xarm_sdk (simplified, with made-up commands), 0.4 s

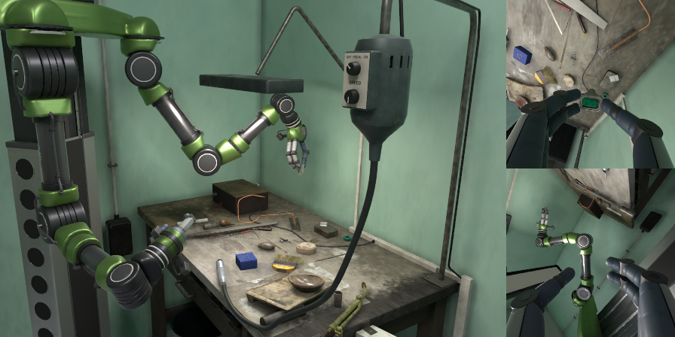R 379 -152 237, -27 96 1, -77 -21 -60, 45, tips 0 -31 145, 12 30 147, -12 31 147. L 574 467 270, 19 -23 -96, 39 91 -14, 27, tips 0 22 145, 12 -22 146, -12 -22 146. Base. Camera 860 -1062 645, -28 93 -25, 96 29 1
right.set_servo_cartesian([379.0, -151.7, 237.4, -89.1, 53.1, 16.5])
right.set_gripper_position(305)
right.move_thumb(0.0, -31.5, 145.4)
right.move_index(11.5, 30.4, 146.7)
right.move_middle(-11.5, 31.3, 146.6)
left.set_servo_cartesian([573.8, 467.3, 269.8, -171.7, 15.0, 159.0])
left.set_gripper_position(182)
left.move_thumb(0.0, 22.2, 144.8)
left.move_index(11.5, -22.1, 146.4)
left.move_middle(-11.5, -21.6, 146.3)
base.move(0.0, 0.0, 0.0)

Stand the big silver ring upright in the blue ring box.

right.set_servo_cartesian([378.8, -151.7, 237.5, -88.9, 53.1, 16.7])
right.set_gripper_position(308)
right.move_thumb(0.0, -31.0, 145.0)
right.move_index(11.5, 30.2, 146.7)
right.move_middle(-11.5, 31.7, 146.8)
left.set_servo_cartesian([573.6, 467.2, 270.1, -171.8, 15.1, 159.0])
left.set_gripper_position(84)
left.move_thumb(0.0, 6.3, 138.8)
left.move_index(11.5, -10.0, 143.0)
left.move_middle(-11.5, -6.7, 141.3)
base.move(9.2, 23.5, -7.0)
